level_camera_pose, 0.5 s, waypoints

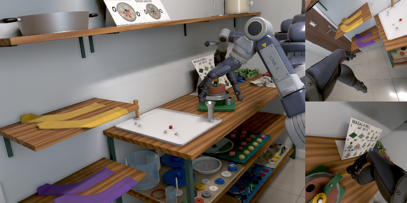R 403 329 1840, 1 100 0, -3 0 100, 9, tips 14 33 123, 23 64 125, 5 51 120, -10 43 56, -22 42 51. L 199 259 886, 0 100 0, 94 0 -35, 96, tips 15 12 123, 21 -106 124, 4 -106 125, -13 -107 122, -28 -104 102. Base. Camera 567, -3 27 96, 100 9 0
R601582710501600500497500600009t500500500i500500500m500500500r500500500l500500500 L550565471500600500594500465096t500500500i500500500m500500500r500500500l500500500 B500500500

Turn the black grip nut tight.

R598582710500600500495500600013t500498500i500503500m500502500r500499500 L550565472500600500594500465096
